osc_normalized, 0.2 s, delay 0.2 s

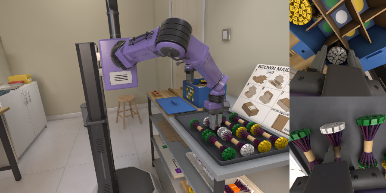R 437 -371 32, 0 0 -100, 100 -2 0, 17. L 552 107 138, 0 0 -100, -72 -69 0, 53. Base. Camera -6 -997 407, 18 94 -29, 97 -21 -7

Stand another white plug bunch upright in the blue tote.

[0.032, 0.111, 0.258, 0.130, 0.001, 0.000, 0.83, -0.047, -0.166, 0.153, -0.169, -0.024, 0.034, -0.45, 0.000, 0.000, 0.000]
